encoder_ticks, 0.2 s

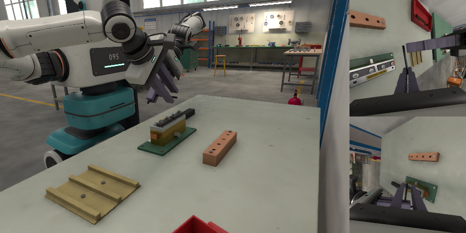R joints 108 52 -95 97 -45 67 41, 466 -94 985, -1 70 -71, -1 -71 -70, 23. L joints 120 29 -108 111 -50 36 67, 390 -87 965, 1 -70 -71, 1 -71 70, 5. Torso joints 237. Base. Camera 819 -623 1137, -52 79 -33, 84 54 -3
3278,2639,969,3151,1538,2814,2515,23,3417,2383,822,3315,1480,2463,2813,5,237,0,0,2048

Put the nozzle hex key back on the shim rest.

3266,2630,966,3162,1528,2789,2521,23,3415,2383,824,3312,1481,2465,2809,0,237,0,0,2048
